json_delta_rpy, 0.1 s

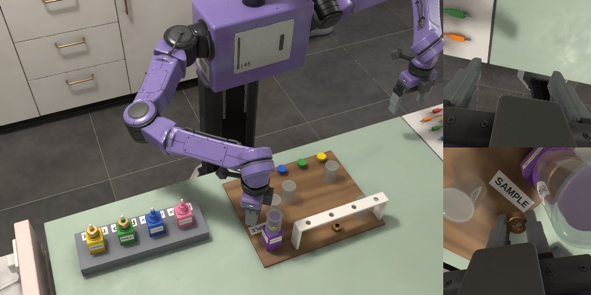R 566 -248 914, 0 0 -100, 78 -63 0, 26. L 432 339 981, 0 0 -100, 0 -100 0, 94. Base. Camera 1214 -629 1971, -62 28 -73, 41 91 0

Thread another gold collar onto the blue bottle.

{"right": {"position": {"x": -4.4, "y": -12.5, "z": 14.1}, "rotation": {"roll": -0.2, "pitch": 0.0, "yaw": 3.9}, "grip": 0.00}}
